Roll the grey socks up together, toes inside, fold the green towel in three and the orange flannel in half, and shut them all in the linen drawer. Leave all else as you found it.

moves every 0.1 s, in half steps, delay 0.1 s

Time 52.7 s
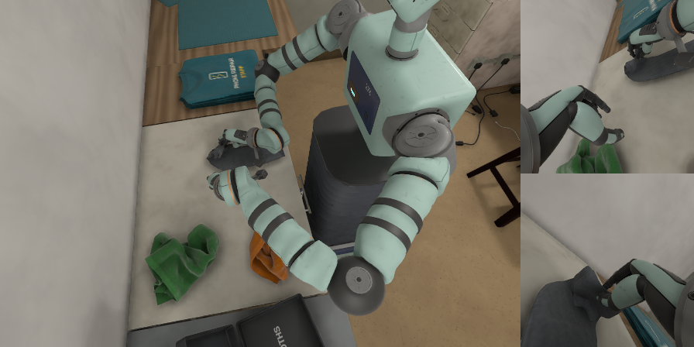C559 R460691390442579519425439525000t514532603i514548604m505538553e498666450 L465672334500600500576500435023t513485604i513436605m506464562e534623267

R517522495505492517500e510514493
R513514496504494511500e507510496
R508508498t500505498i500494498m500500501e505506496
R503500501501500502500t499493501i499506501m500500503e504502499
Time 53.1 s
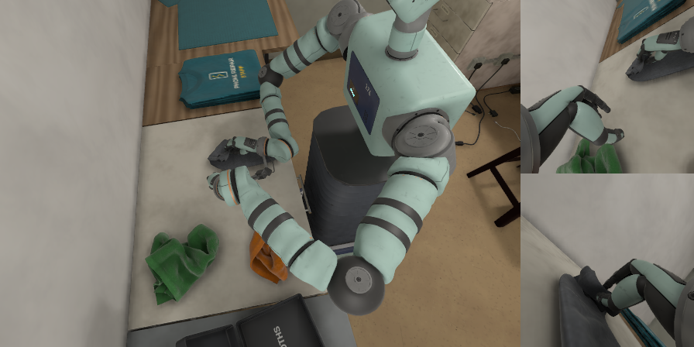C559 R463696388430569518433428517000t514532603i514548604m505538553e501669449 L465672334500600500576500435023t513485604i513436605m506464562e534623267

Rt499483501i499515501m500500506e502500499
Rt499481501i499517500m500499508
Ri500513500
Rt500493500i500506500m500499504
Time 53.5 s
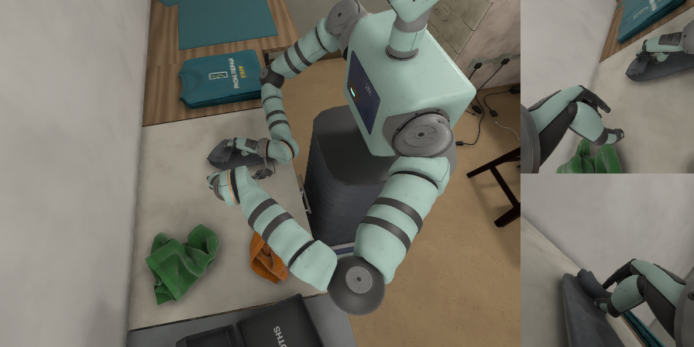C559 R463697388429568519434427517016t513520604i513560605m505537558e502670449 L465672334500600500576500435023t513485604i513436605m506464562e534623267

hold
Rm500500501
hold
Ri500499500
R503496501
Rt501498501
R503494501e503504501
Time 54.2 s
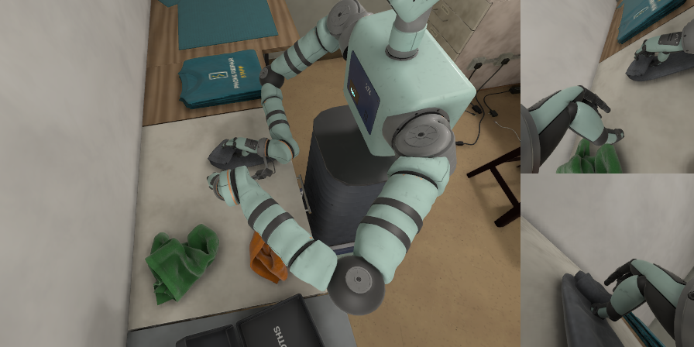C559 R463697388429568519434427517025t512513604i513566605m505536562e502670449 L465672334500600500576500435023t513485604i513436605m506464562e534623267

Re505506503
R501494502
R501492502e503504501
Re505506503
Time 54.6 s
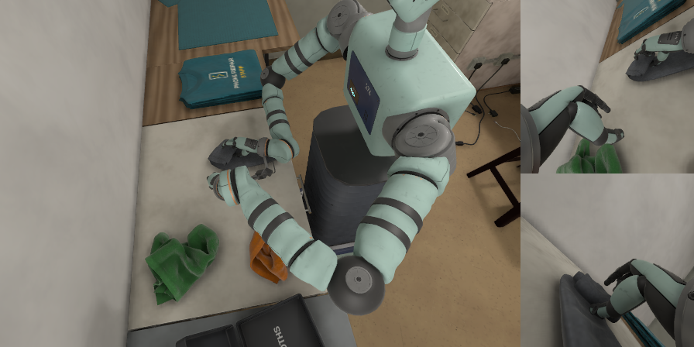C559 R463696388430568519434427517026t513512605i513565605m505536562e503671449 L465672334500600500576500435023t513485604i513436605m506464562e534623267

R503494501t500501499
R503494501
R503494501e505504503
Re507506502
